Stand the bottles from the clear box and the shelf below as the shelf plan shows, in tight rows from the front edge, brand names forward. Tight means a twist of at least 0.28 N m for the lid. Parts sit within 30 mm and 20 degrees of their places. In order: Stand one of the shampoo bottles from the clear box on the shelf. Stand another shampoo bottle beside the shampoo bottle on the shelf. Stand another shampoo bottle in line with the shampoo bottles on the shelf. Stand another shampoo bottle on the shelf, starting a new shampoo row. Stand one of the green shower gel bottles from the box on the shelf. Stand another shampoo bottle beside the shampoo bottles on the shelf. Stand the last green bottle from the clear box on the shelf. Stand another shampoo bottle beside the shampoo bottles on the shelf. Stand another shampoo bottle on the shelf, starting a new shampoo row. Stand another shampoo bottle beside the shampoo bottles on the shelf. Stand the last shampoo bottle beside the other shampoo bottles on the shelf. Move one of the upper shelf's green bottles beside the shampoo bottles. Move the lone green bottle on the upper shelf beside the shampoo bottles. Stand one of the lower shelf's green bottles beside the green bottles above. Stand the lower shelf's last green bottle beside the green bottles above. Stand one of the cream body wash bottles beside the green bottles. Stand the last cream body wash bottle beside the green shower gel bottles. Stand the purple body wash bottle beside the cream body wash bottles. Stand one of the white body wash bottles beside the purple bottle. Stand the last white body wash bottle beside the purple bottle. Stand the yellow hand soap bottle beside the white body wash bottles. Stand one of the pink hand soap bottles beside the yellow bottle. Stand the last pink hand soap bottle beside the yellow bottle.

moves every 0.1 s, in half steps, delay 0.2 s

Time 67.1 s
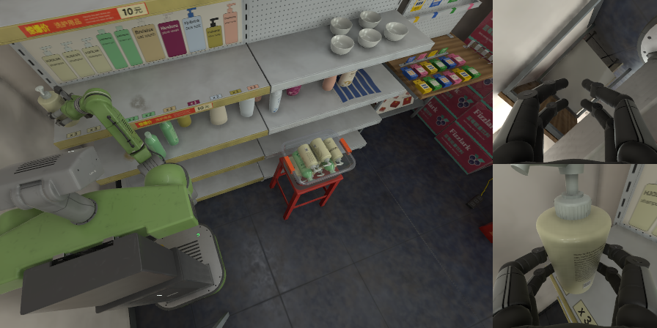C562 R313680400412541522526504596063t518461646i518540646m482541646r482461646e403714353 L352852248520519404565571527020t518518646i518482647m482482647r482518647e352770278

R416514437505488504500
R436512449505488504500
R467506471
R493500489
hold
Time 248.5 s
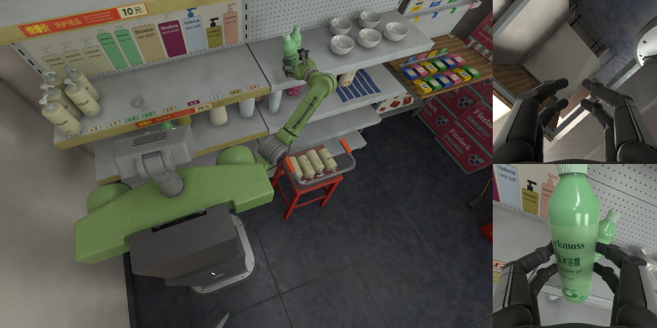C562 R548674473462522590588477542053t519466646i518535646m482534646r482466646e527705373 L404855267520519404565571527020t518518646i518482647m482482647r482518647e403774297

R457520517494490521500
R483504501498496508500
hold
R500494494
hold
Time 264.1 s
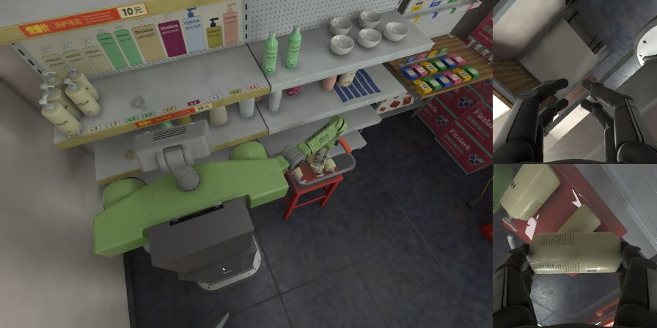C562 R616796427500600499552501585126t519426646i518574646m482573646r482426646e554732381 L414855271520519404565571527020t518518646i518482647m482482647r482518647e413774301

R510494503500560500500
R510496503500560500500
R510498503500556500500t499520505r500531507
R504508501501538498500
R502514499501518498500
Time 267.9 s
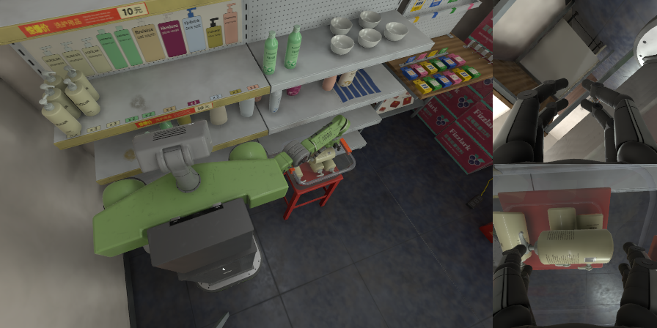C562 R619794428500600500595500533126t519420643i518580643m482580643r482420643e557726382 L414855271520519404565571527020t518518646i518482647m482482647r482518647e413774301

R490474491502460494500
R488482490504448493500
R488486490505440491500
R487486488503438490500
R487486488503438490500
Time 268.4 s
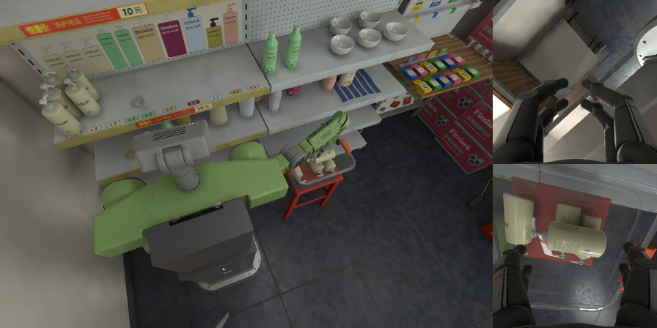C562 R617786427505600503579494561126t519420643i518580643m482580643r482420643e552730378 L414855271520519404565571527020t518518646i518482647m482482647r482518647e413774301

R487484488503440490500
R489484486503440490500
R489486488503438490500
R487486488503438490500
R487486488503438490500
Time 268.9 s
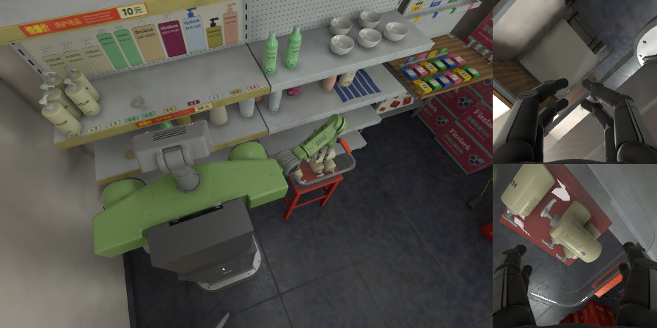C562 R615783424511599511533486593126t519420643i518580643m482580643r482420643e546736373 L414855271520519404565571527020t518518646i518482647m482482647r482518647e413774301

R487486488505438491500
R489486488505444491500
R491488489502452492500
R493492494502466494500
R497496497501484498500
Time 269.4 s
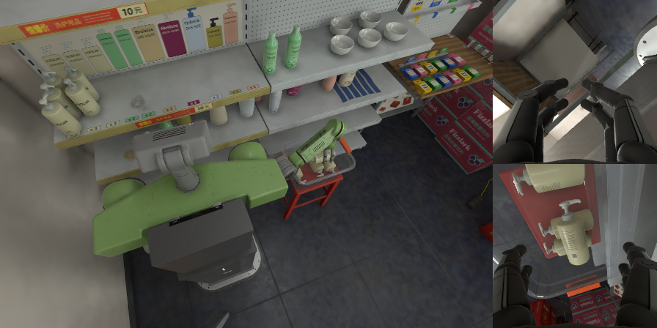C562 R612779422512597520479482596126t519420643i518580643m482580643r482420643e543740368 L414855271520519404565571527020t518518646i518482647m482482647r482518647e413774301

hold
hold
hold
hold
Rt500506503i500493503m500496502r500504502
Rt500512504i500488504m500491504r500510504
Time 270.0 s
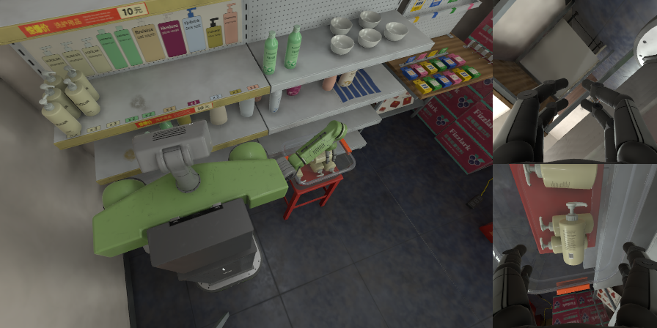C562 R611779421510597522468483593126t519420643i518580643m482580643r482420643e543740367 L414855271520519404565571527020t518518646i518482647m482482647r482518647e413774301

Rt500511503i500488503m500490503r500510503
Rt500507501i500490501m500491502r500509502
Ri500489500m500490501r500510501
Rt500502500i500489500m500487500r500512500
Rt500505500i500489500m500488500r500511500
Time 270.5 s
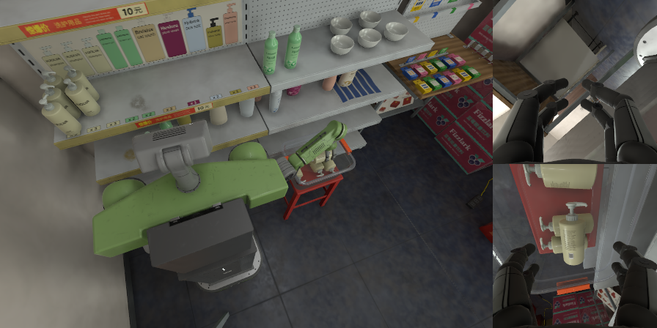C562 R611779421510597522468483593115t519433647i518564647m482567647r482434647e543740367 L414855271520519404565571527020t518518646i518482647m482482647r482518647e413774301

Rt500509500i500489500m500489500r500511500
Rt500510500i500489500m500488500r500511500
Rt500509500i500496500m500490500r500510500
Rt500508500i500496500m500495500r500504500
Rt500508500i500497500m500497500r500503500
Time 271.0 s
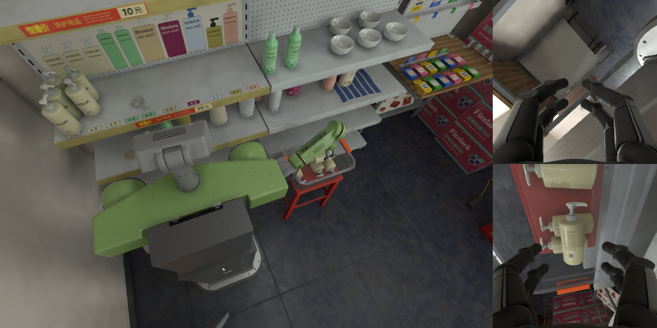C562 R611779421510597522468483593088t519445647i518548647m482548647r482451647e543740367 L414855271520519404565571527020t518518646i518482647m482482647r482518647e413774301

Rt500501500i500498500m500498500
Rt500502500i500490499m500489499r500511499
Ri500499500m500499500r500501500
Rt500502500i500499500m500499500r500501500
R508510502t500504499i500504500m500505500r500496500
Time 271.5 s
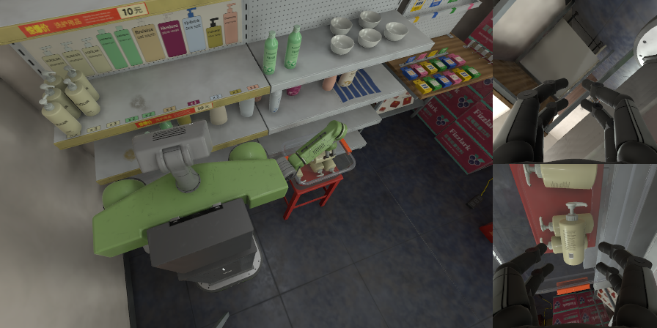C562 R611779421510597522468483593075t519451647i518541646m482540646r482459646e543740367 L414855271520519404565571527020t518518646i518482647m482482647r482518647e413774301

R522534511499500502500t500503500m500503500
R536558519499500504500
R544576521499500504500t500501500
R537582522499500502500
R523582520
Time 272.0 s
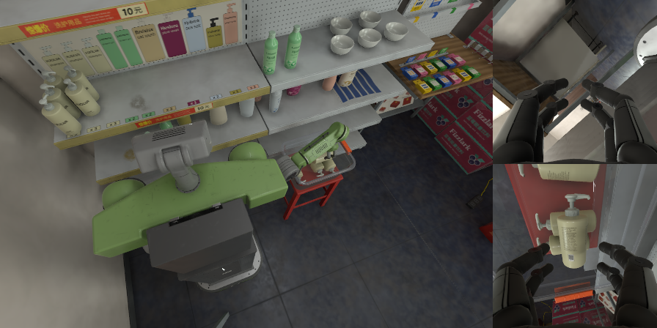C562 R618790425508598521469483593075t519454647i518545646m482545646r482455646e549741371 L414855271520519404565571527020t518518646i518482647m482482647r482518647e413774301

R510570516
R505558512
R502544509
R500532506
R501518504
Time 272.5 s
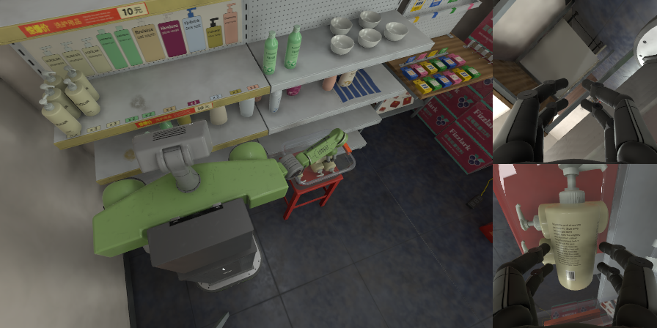C562 R622807429507598520469483593074t519455647i518545646m482545646r482455646e552744374 L414855271520519404565571527020t518518646i518482647m482482647r482518647e413774301

hold
hold
hold
Rt500505500i500495500m500495500r500505500
hold
Rt500505500i500495500m500495500r500505500
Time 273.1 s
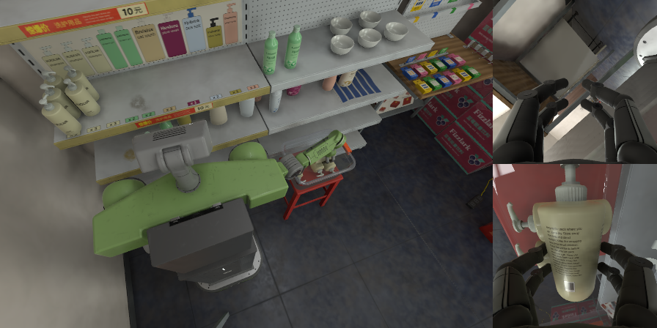C562 R622810429508598521469483593072t519456647i518544646m482544646r482456646e552744374 L414855271520519404565571527020t518518646i518482647m482482647r482518647e413774301

Rt500501500i500499500m500499500r500501500
Rt500510499i500486499m500486499r500514499
Rt500520497i500472495m500472495r500528495
Rt500527494i500463490m500462490r500538490
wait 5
Re503514503
Re503514503
hold
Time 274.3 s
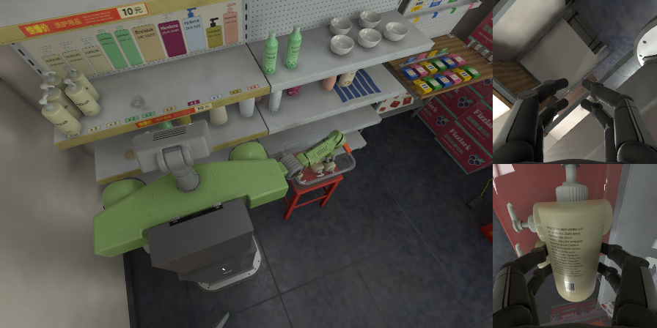C562 R622810429508598521469483593064t519460646i518540646m482541646r482459646e552745374 L414855271520519404565571527020t518518646i518482647m482482647r482518647e413774301

hold
R498484499
R499468498
R499442498
R497418495e502484499
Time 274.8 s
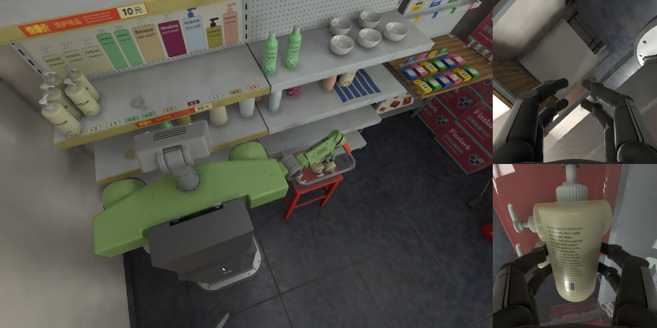C562 R622808429508598521469483593064t519460646i518540647m482541646r482459646e552745374 L414855271520519404565571527020t518518646i518482647m482482647r482518647e413774301

R497396495e508476502
R499384496
R501378498502500501500
R499378502508502502500
R496386513525508506500
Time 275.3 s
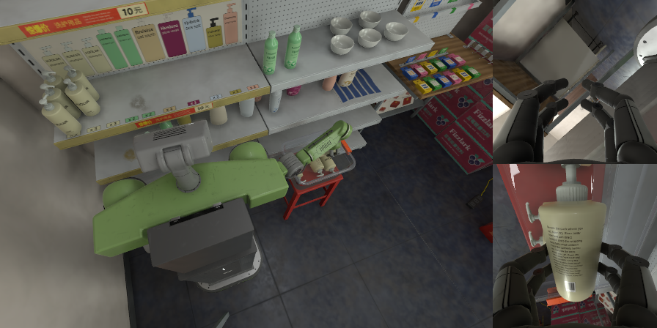C562 R621783429508597521469482593064t519460646i518540647m482541646r482459646e553738374 L414855271520519404565571527020t518518646i518482647m482482647r482518647e413774301

R493394529543512509500
R484398541555516512500
R474392546560518516500
R460388549559516520500
R450382548556512523500
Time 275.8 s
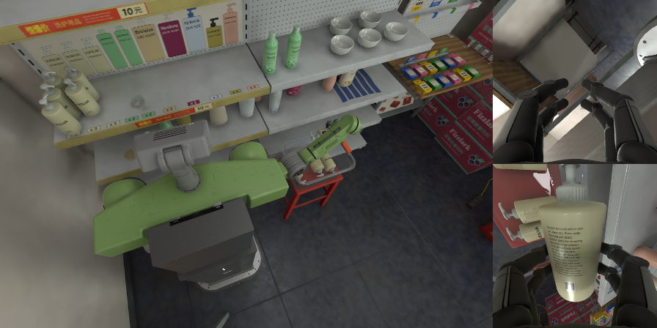C562 R618756438505584555482447583064t519460646i518540647m482541646r482459646e552733369 L414855271520519404565571527020t518518646i518482647m482482647r482518647e413774301

R439382544553508526500
R430384538550504528500
R422386531545500530500
R415390525543496532500
R409394519538492534500
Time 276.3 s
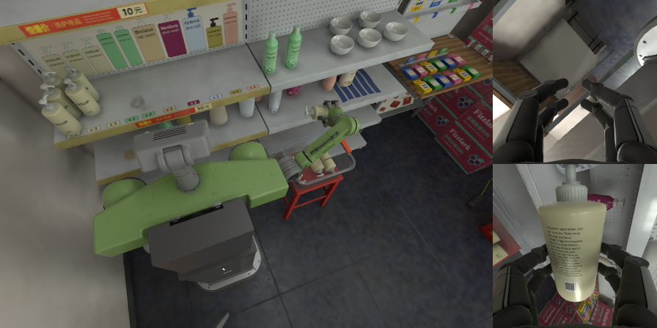C562 R602727450495552586503414552064t519459646i518539646m482540646r482459646e546733365 L414855271520519404565571527020t518518646i518482647m482482647r482518647e413774301

R402400513533488535500
R395404508527484535500
R391410503523482536500
R388414498518478537500
R383420494516476536500
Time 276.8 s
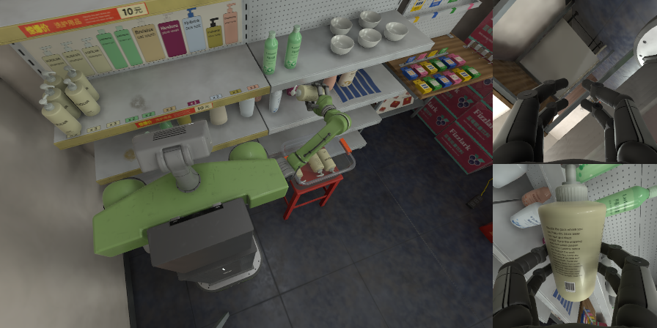C562 R577702453475523594527408529064t519459646i518539646m482540646r482459646e539733363 L414855271520519404565571527020t518518646i518482647m482482647r482518647e413774301

R379428491510472536500
R374436489504470535500
R372444487500468534500
R369452484497466532500
R367458483491464531500
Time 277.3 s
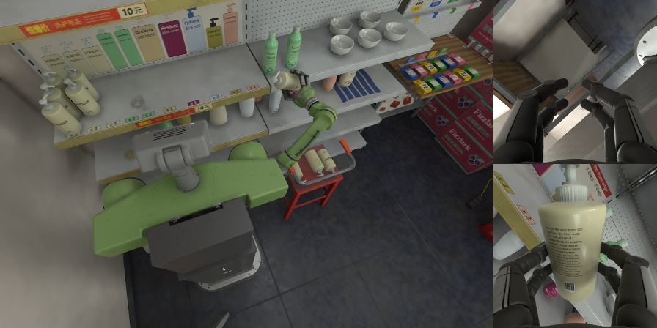C562 R545685452449504586547418532064t519459646i518539646m482540646r482459646e530733363 L414855271520519404565571527020t518518646i518482647m482482647r482518647e413774301

R365466483486462527500
R363472484482462526500
R363480484479462523500
R361486483473462519500
R361492483470464516500
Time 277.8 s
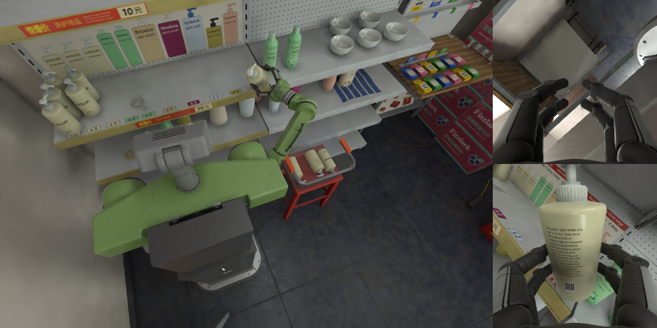C562 R509677448425499566551436557064t519459646i518539646m482540646r482459646e522733365 L414855271520519404565571527020t518518646i518482647m482482647r482518647e413774301

R361498483468466516500
R361502483467466513500
R362506480468468509500
R363510478467470507500
R364512474465472504500
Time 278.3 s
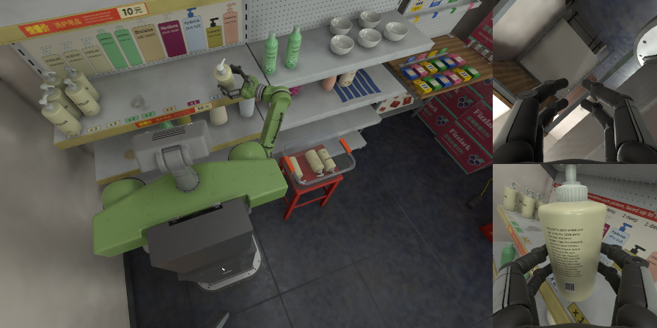C562 R473678443409504540536462585064t518460646i518539646m482541646r482459646e513733370 L414855271520519404565571527020t518518646i518482647m482482647r482518647e413774301

R365514470466474502500
R367516464467476498500
R370518459468478497500
R387516460472482496500
R412514465480486498500
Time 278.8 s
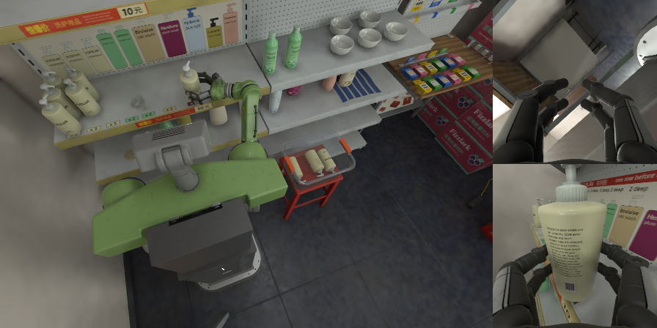C562 R438683435402512517516490598064t518460646i518540646m482541646r482459646e502732373 L414855271520519404565571527020t518518646i518482647m482482647r482518647e413774301

R452508477488492498500
R484502489
hold
R501496498
R500498500
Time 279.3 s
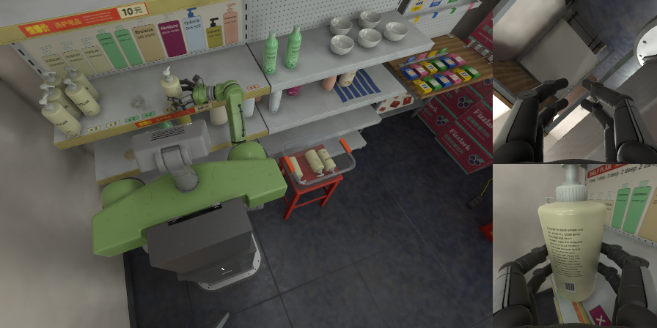C562 R426685430401515509509500600064t518460646i518540646m482541646r482459646e498732373 L414855271520519404565571527020t518518646i518482647m482482647r482518647e413774301

R495504509
R491512522
R488520534
R488526540
R489520538
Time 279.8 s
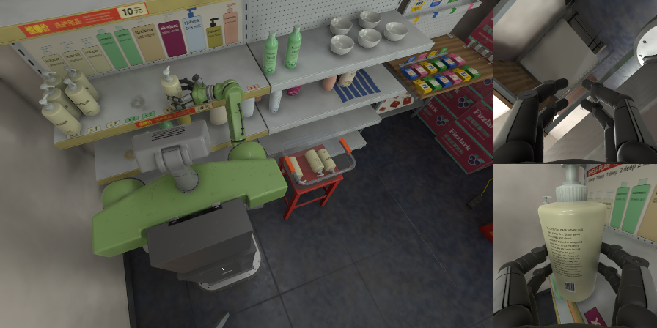C562 R424688435401515509509500600064t518460646i518540646m482541646r482459646e497732375 L414855271520519404565571527020t518518646i518482647m482482647r482518647e413774301

R490514533
R493508525
R495506517
R498506508
R500506500
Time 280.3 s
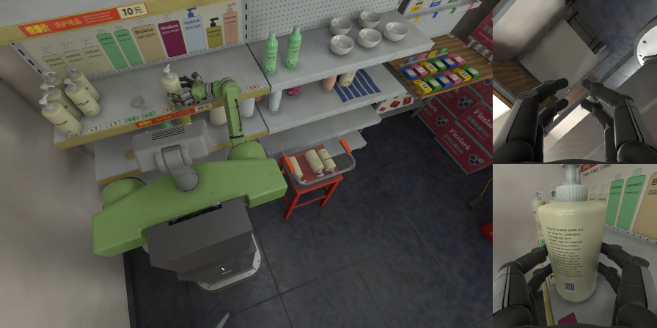C562 R421693444401514509509500600064t518460646i518540646m482541646r482459646e495732380 L414855271520519404565571527020t518518646i518482647m482482647r482518647e413774301

R501504498
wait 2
R501500498t500513498i500481497m500481497r500519497
Rt499500500i500499500m500499500r500500501
R501500496500500500500t500499500i500501500m500501500r500499500
Rt500498500i500501500m500501500r500499500
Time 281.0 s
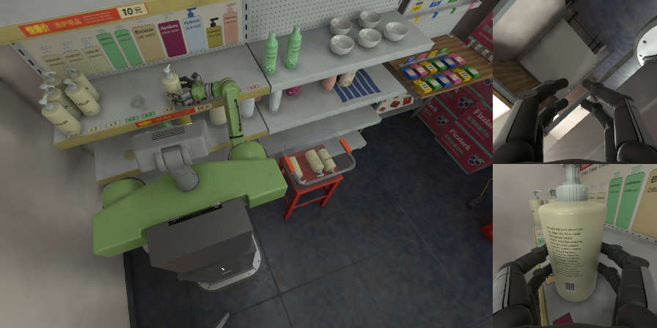C562 R421694444401514509509500600066t518459646i518541647m482542646r482459647e495733380 L414855271520519404565571527020t518518646i518482647m482482647r482518647e413774301

Rt500498500i500501500m500501500r500498500
Rt500498500i500501500m500502500r500498500
Rt500493500i500509500m500508500r500492500
Rt500489500i500513500m500512500r500488500
Ri500510500m500509500r500490500
hold
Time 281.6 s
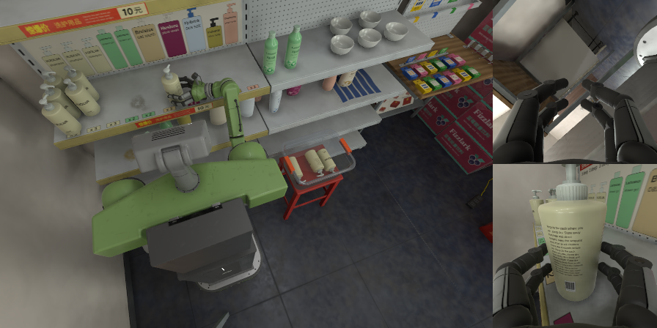C562 R421694444401514509509500600084t518450647i518550647m482550647r482450647e495733379 L414855271520519404565571527020t518518646i518482647m482482647r482518647e413774301

Rt500498500
hold
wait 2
R499498498500508500500
R499498496500522500500
R500496492501534498500
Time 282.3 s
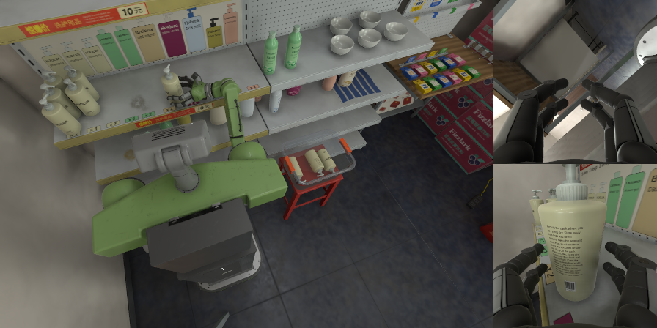C562 R421694444401514509510500600093t518445647i518554647m482555647r482445647e495733379 L414855271520519404565571527020t518518646i518482647m482482647r482518647e413774301

R501494490501542498500
R500494492499544498500
R500494494498544499500
R500494494500542500500
R500496494501540498500
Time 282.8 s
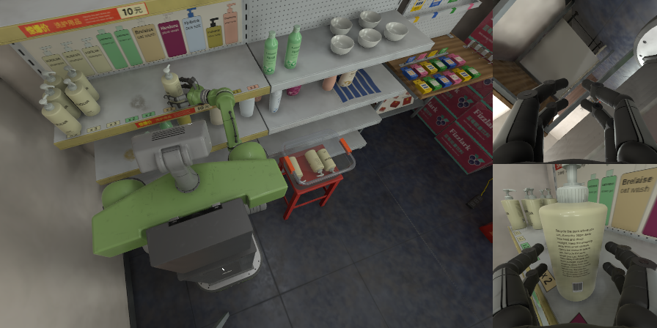C562 R421693444410516541542501591094t518445647i518555647m482555647r482445647e495738365 L414855271520519404565571527020t518518646i518482647m482482647r482518647e413774301

R499496496501540498500
R499496496501538498500
R499496496500538500500
R499496496498538499500
R499498496499538498500
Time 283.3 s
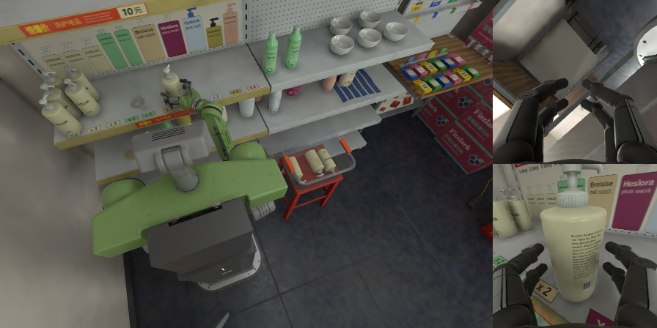C562 R421692443430517569570500571094t518445647i518555647m482555647r482445647e493740357 L414855271520519404565571527020t518518646i518482647m482482647r482518647e413774301

R499498498501540498500
R497498497500542500500
R495498496500546500500
R494498498501552498500
R494500498501556498500
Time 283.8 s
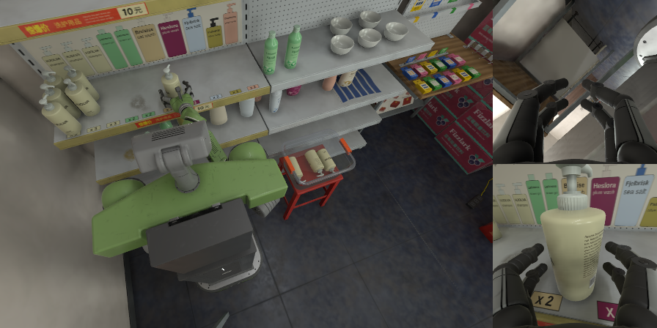C562 R421692443459518589591501542094t518445647i518555647m482555647r482445647e485739356 L414855271520519404565571527020t518518646i518482647m482482647r482518647e413774301

R494498498502560501500
R494498498502560501500
R494498498500554500500
R496498499500542500500
R498498499500528500500
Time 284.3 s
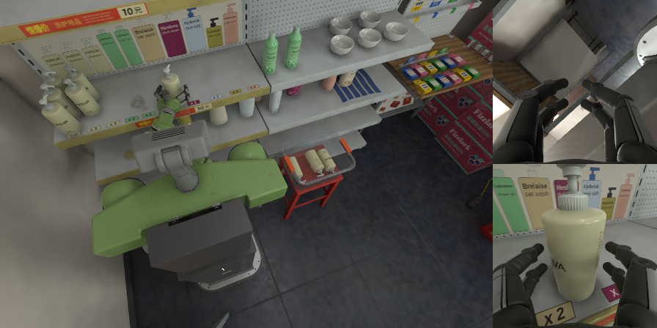C562 R421692443508517598600500492094t518445647i518555647m482555647r482445647e466732358 L414855271520519404565571527020t518518646i518482647m482482647r482518647e413774301

R502498499500514500500
Re469536514
hold
hold
hold
